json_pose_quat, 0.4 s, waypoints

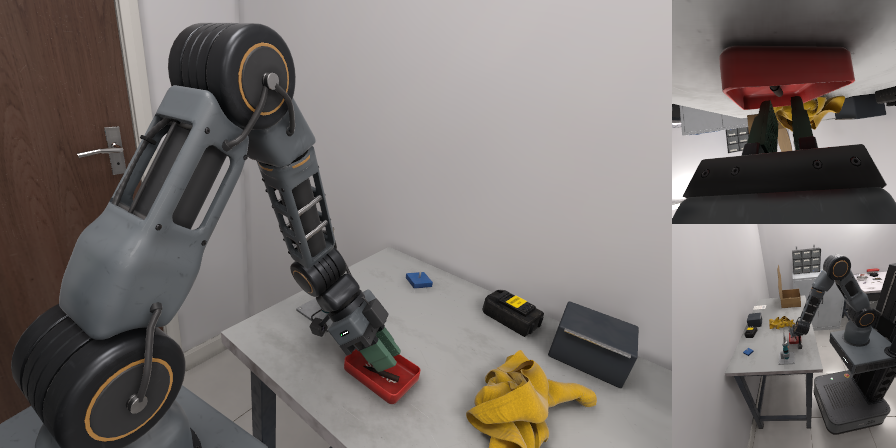R 413 -156 864, 11 -70 -70, 99 16 0, 19. Base. Camera -60 -319 1317, 79 47 -40, 53 -84 7
{"arm": {"position": [0.413, -0.156, 0.864], "rotation": [0.294, 0.597, 0.703, -0.249], "gripper": 0.019}, "base": [0.000, 0.000, 0.000]}

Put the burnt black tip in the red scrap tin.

{"arm": {"position": [0.408, -0.118, 0.944], "rotation": [0.281, 0.602, 0.709, -0.239], "gripper": 0.059}}
